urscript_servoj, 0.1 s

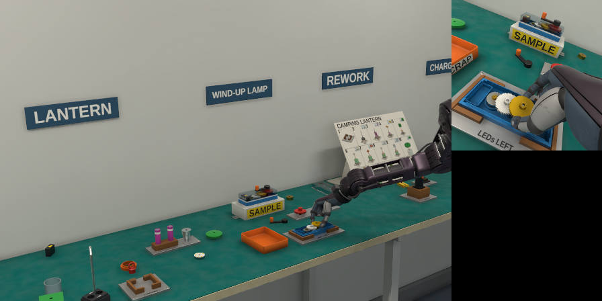R joints -26 50 13 92 -155 38 -102, 377 -496 37, 36 21 -91, 50 -87 0, 19, tips 12 18 105, 13 61 105, 5 37 53, -8 36 47, -18 35 42. Torso joints 752. Base. Camera 710 1189 737, -2 -97 -25, -100 3 -3
servoj([-0.4463, 0.8737, 0.2191, 1.6118, -2.7040, 0.6706, -1.7831])
rq_move(195)
set_thumb([0.012, 0.018, 0.105])
set_index([0.013, 0.061, 0.105])
set_middle([0.005, 0.037, 0.053])
set_ring([-0.008, 0.036, 0.047])
set_little([-0.018, 0.035, 0.042])
set_torso([0.752])
set_base([0.000, 0.000, 0.0000])

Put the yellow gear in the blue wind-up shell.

servoj([-0.4452, 0.8726, 0.2182, 1.6109, -2.7049, 0.6700, -1.7833])
rq_move(244)
set_thumb([0.013, 0.025, 0.103])
set_index([0.013, 0.053, 0.104])
set_ring([-0.008, 0.035, 0.047])
